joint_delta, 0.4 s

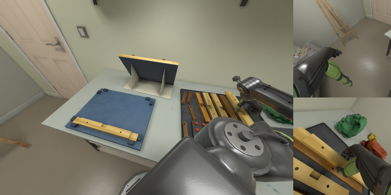R joints 93 133 -102 100 50 -88 103, 10 -725 70, -1 0 -100, -66 -75 0, 34, tips 16 23 124, 20 73 125, 4 72 126, -13 72 122, -28 69 109. L joints 34 115 11 112 99 -100 52, 296 448 421, 0 0 -100, -82 -57 0, 96, tips 15 12 123, 21 -106 124, 4 -106 125, -13 -107 122, -28 -104 102. Torso joints 373. Base. Head -38 45. Camera 81 -51 544, 56 -44 -71, -62 -78 0

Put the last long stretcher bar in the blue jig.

R496488493682475472515485t499525493i500486497m500491498r500496499l500501500 L509493492508495499504500 T506 B500500500
